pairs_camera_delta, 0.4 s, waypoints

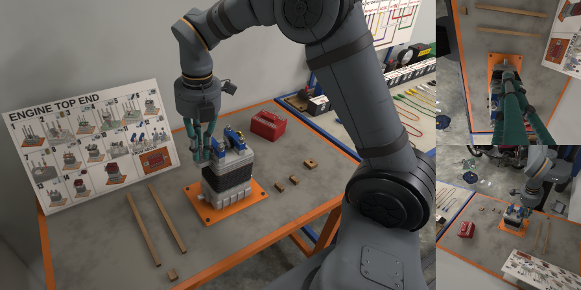R -45 21 716, -1 76 65, -98 -14 14, 15. Base. Camera 684, 2 -76 -65

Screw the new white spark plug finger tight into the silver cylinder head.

position x=+0 y=+0 z=+0 rotation rx=-0.1 ry=+4.8 rz=+4.0 grip=-15 | base forward=+0 left=+0 turn_left=+0.0
